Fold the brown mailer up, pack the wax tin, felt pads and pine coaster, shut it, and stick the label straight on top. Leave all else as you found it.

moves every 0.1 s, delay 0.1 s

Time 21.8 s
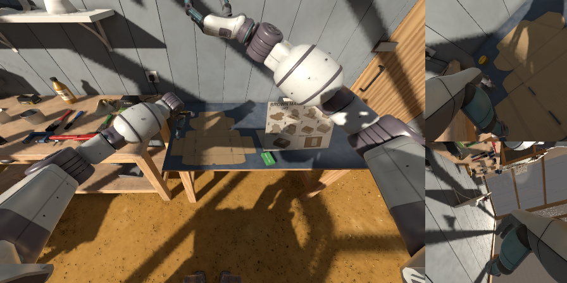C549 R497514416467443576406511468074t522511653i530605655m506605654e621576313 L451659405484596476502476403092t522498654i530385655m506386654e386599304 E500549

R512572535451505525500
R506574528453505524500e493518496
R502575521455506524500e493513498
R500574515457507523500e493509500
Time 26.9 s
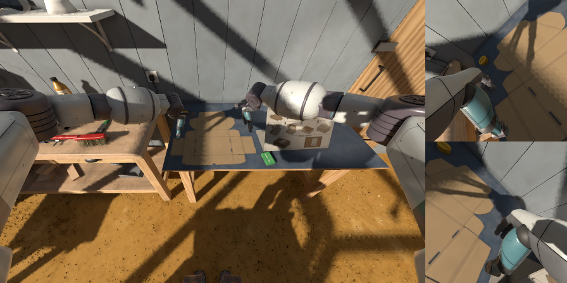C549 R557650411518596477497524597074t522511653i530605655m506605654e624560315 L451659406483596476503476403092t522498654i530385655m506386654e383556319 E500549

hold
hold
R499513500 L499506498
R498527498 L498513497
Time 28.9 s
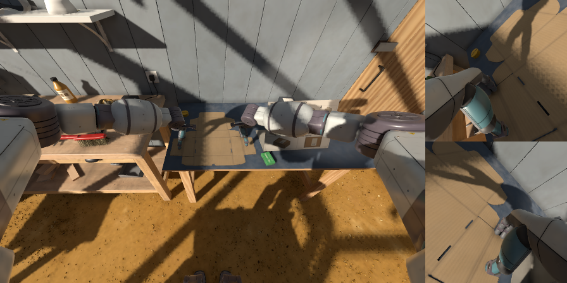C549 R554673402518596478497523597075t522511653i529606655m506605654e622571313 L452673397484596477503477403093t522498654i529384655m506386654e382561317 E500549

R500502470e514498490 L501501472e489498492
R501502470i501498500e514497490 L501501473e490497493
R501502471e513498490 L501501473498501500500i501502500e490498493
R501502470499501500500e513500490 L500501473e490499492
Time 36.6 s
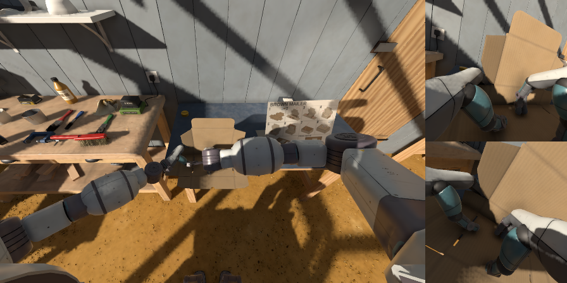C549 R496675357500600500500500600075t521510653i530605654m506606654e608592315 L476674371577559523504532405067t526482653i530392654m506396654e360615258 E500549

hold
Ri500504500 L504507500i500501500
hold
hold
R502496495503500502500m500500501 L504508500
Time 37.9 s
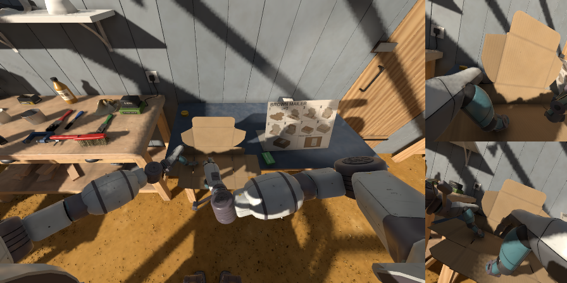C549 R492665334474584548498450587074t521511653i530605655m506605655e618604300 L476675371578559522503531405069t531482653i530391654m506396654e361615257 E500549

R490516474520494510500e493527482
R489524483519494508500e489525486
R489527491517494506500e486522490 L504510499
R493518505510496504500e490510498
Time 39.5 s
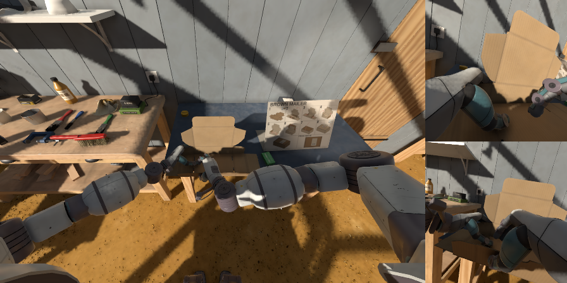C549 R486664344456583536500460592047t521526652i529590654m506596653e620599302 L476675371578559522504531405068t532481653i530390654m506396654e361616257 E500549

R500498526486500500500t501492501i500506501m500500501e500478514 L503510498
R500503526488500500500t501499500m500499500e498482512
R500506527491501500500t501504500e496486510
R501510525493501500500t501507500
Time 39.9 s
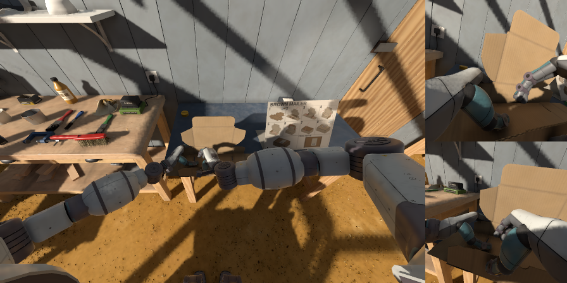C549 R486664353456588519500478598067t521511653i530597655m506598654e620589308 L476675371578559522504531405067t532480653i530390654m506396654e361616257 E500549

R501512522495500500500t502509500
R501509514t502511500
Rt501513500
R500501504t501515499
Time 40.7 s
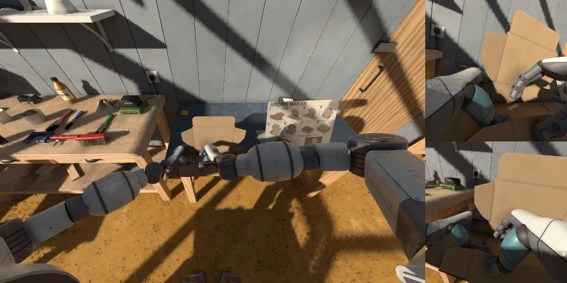C549 R488665357455588515500484599064t523512653i530596655m506596654e621587309 L477676371578559522504531405067t533481653i530390654m506396654e362616256 E500549

R532487482500501502500e532488479
R538490484497501501500t499506499i500496499m500496499e535485475
R542492485496501500500t499506499i500496499m500496499e537482472
R545491489496502502500t499506499i500495499m500496499e538479468
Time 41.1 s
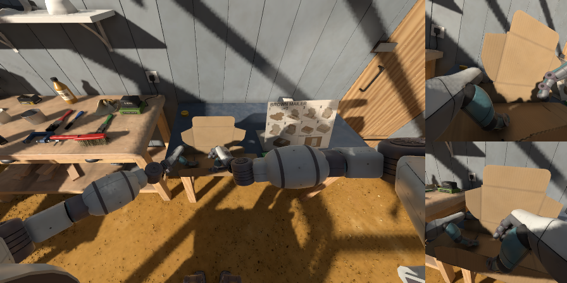C549 R502659349453587515502485599052t522519653i529590654m506593654e634582300 L476676371578559522504531405067t533480653i530390654m506396654e361616257 E500549

R546491492495502504500t500505500i500496500m500497500e539479464
R549491499495503507500t498506500i500496500m500497501e539478459
R550491505495503510500t500506500i500495500m500496501e537478455
R552491511496504512500t499499501i500501501m500501501e533479454
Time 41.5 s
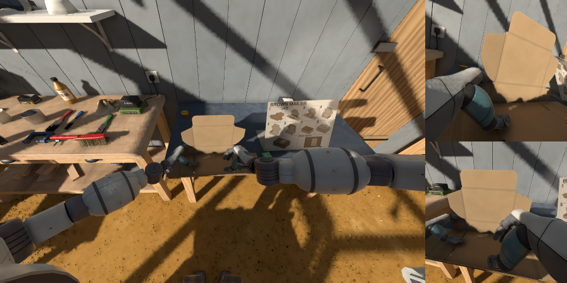C549 R522654347447584511507491599041t522526653i529585654m506589654e650573285 L476676371578559522504531405068t534481653i530390654m506396654e361616256 E500549

R551494516497504512500t499501500i500499500m500498500
R547499522499504510500t499503500i500499500m500495500 L503509499
R542504527501503507500t500505500m500495500
R537512533504503503500t500505500m500496500
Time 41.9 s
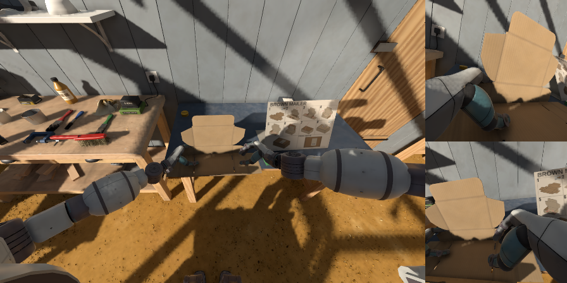C549 R542652354435575512514496599036t521528653i529583654m506585654e662566267 L476676371578559522504531405068t534481653i530390654m506396654e361616257 E500549

R532518538507503500500t500504500
R528522540508502498500t500506499i500497500m500497500e494518503
R524522538508502497500t501518496i500489498m500493498e492519506
R514514525505502498500t500501500i500500501m500501500
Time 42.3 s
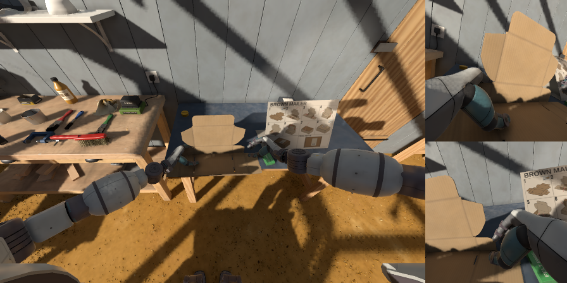C549 R556659370436574521516486598027t521534653i529581654m506581654e662571264 L477676371578559522504531405068t534481653i530390654m506396654e361616257 E500549

R505507509m500502500
R500501502501501499500m500504501
hold
hold
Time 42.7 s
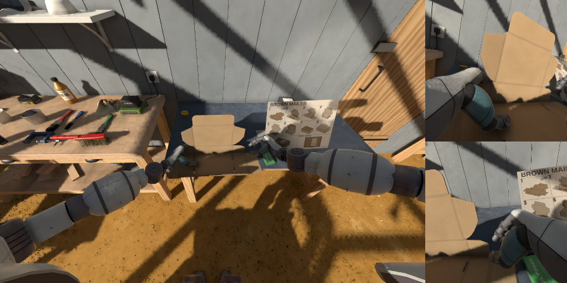C549 R559662374438574524517483597027t521535653i529582655m506582654e661574265 L477676371578559522504531405068t534482653i530390654m506396654e361616257 E500549

hold
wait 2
R499501502
hold
R500502502
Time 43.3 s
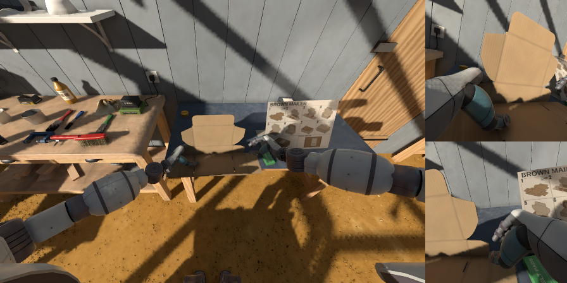C549 R558662375438574524517483597028t521534653i529582655m506582654e661574265 L477676371578559522504531405068t534482653i530390654m506396654e361616257 E500549

hold
hold
R499505517501499498500
R497510533502498496500
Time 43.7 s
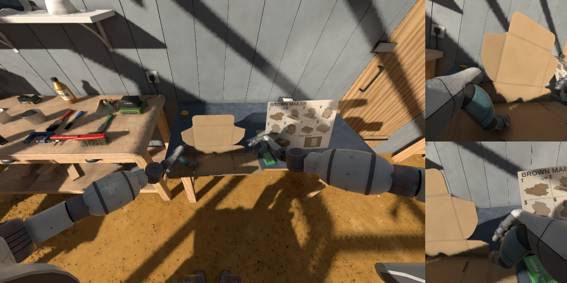C549 R558663375438575524517483597028t521534653i529582655m506582654e660574266 L476676371578559522504531405068t534482653i530390654m506396654e361616257 E500549

R494512538502498496500 L503510499
R493512535501499497500e483506527
R490510527e484506524
R486507520500499500500e486508519
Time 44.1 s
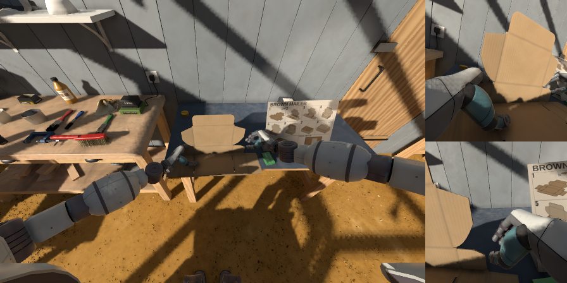C549 R556667391441577524514480597028t521534653i529582655m506582654e654578276 L477676371578559522504531405069t534482653i530390654m506396654e361616257 E500549

R481507510500499502500e489511512
R480503502499500505500
R488503490498499509500 L503509498
R497503481497498513500
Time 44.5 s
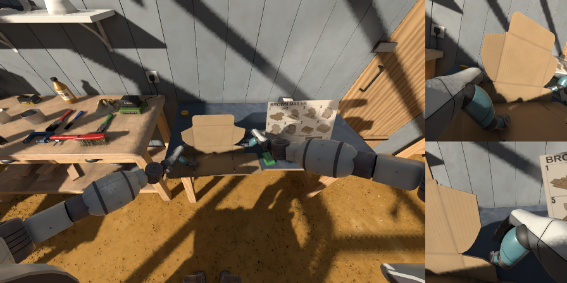C549 R548669393436574523513482597028t521534653i529582655m506582654e649582282 L477676371578559522504531405068t534482653i530390654m506396654e361616256 E500549

R500505476497498514500
R498504478497498515500 L503508499
R493505481496498516500 L503508499
R488505486496499516500t500499501
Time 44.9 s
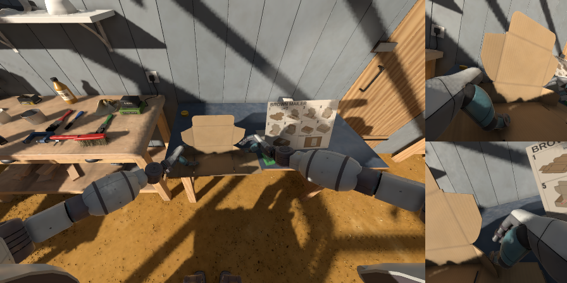C549 R546669383422560517513490599028t521534653i529582655m506582654e651592270 L476676371578559522504531405068t534481653i530390654m506396654e361616257 E500549

R483505491497500515500 L503509499
R481505497497500514500
R479505502497500511500
R477504505498500508500t501499500
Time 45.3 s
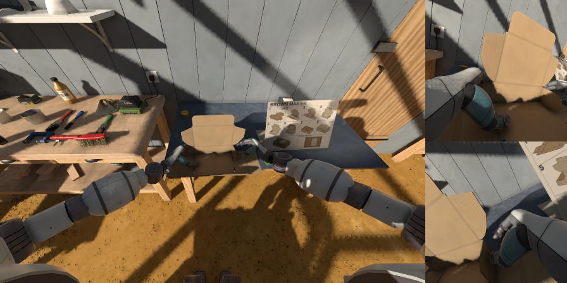C549 R539670380411544513514498599028t521534654i529582655m506582654e646607261 L476676371578559522504531405068t534481653i530390654m506396654e361616257 E500549

R476503505499500505500
R475502503500500503500
R475501502
R476502501t502501500
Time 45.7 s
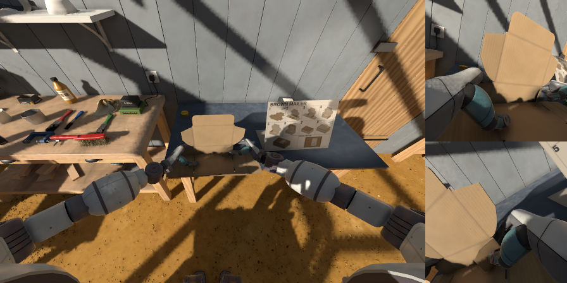C549 R528671381408538512513499599029t521532654i529582655m506582654e640614263 L476676371578559522504531405068t534482653i530390654m506396654e361616257 E500549

R485501501
R498501501
R519499501
R535497500t500502499
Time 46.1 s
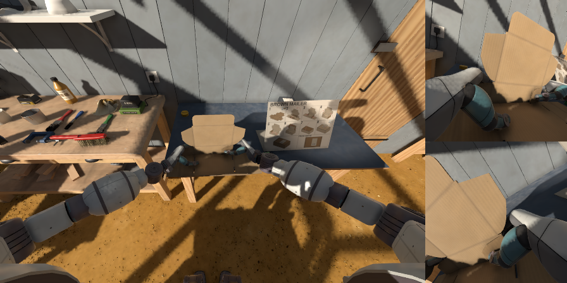C549 R524670381408538513513499599029t522533654i529582655m506582654e638616265 L477676371578559522504531405068t534482653i530390654m506396654e361616257 E500549

R544496499
R544497496500499500500e517489481
R542497489500498499500t499500500e518488478
R541496482501496498500
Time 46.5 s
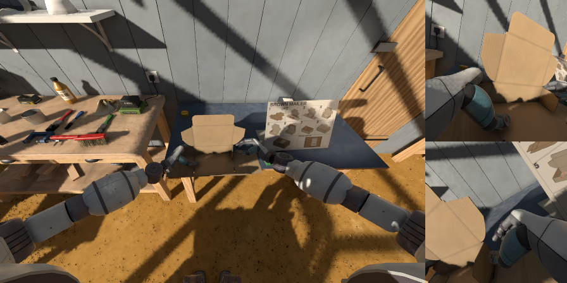C549 R542669380408538512513499599027t522535653i529582655m506582654e645611258 L476676371578559522504531405068t534482653i530390654m506396654e361616257 E500549

R537496473502495498500
R532498466502494497500
R524500459503494496500
R517500456503494497500
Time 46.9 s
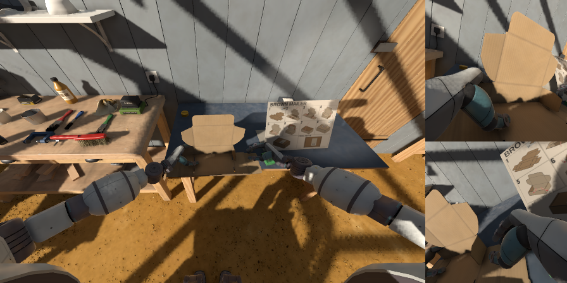C549 R558667367410543507506496600028t522534653i529582655m506582654e653604246 L476676371578559522504531405068t534482653i530390654m506396654e361616257 E500549

R513503452502493497500
R511502455502494497500
R507502472502496498500
R502502491
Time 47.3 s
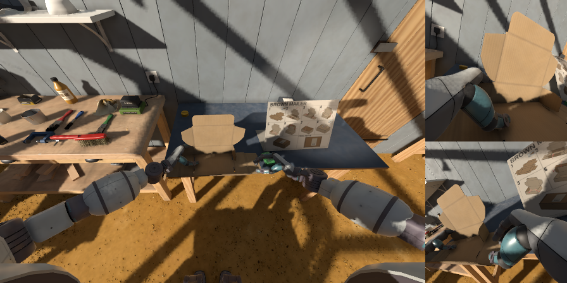C549 R563668347412547502498491600028t522534653i529582655m506582654e660598232 L477676371578559522504531405068t534482653i530390654m506396654e361616257 E500549

hold
hold
R498501483 L503510498
R495502465
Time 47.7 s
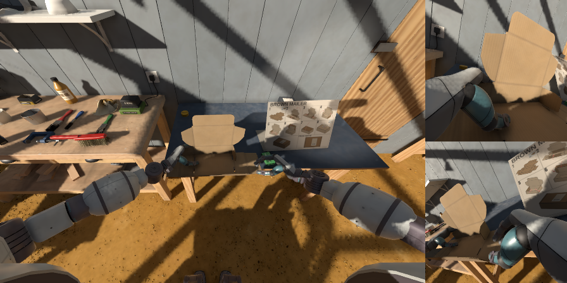C549 R563668345412547501496491600028t521534653i529582655m506582654e661597230 L477676371578559522504531405069t534482653i530390654m506396654e361616256 E500549

R493503459e504497469 L503509498
R490503464e501500473 L503508498
R485504474e498504481
R480505484e496507491
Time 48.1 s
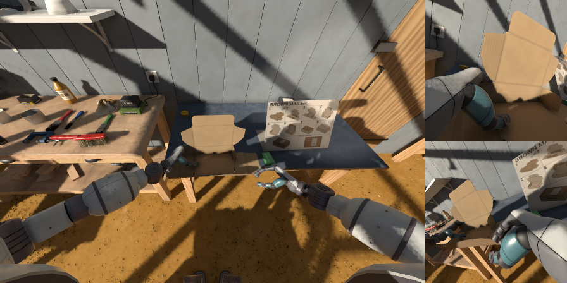C549 R560668329412547502497491600028t521534653i529582655m506582654e662595218 L476676371578559522504531405068t534481653i530390654m506396654e361616257 E500549

R476506492e495510500 L503509499
R477503500e495510507
R485501512e496507515 L503510499
R494501522e497504521
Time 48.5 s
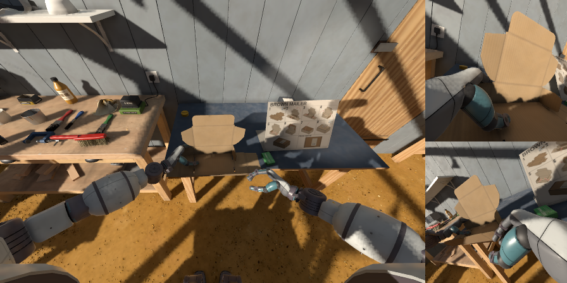C549 R550670326412547501497491599028t522534653i529582655m506582654e660599217 L477676371578559522504531405068t534481653i530390654m506396654e361616257 E500549

R497501526e497504523
R495501525e497504523
R490500522i501500499e496504522
R486500518e495505520
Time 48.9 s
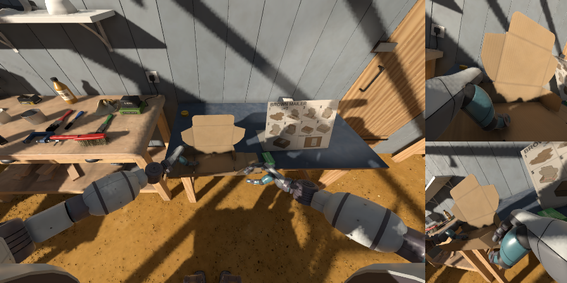C549 R548670336412547501496491600027t521534653i529581655m506582654e659601227 L476676371578559522504531405068t534481653i530390654m506396654e361616257 E500549

R482501513e494506517 L503509498
R479501508i500502500e494507515
R477500503i500503501e495506512 L503509499
R476501500e495507510
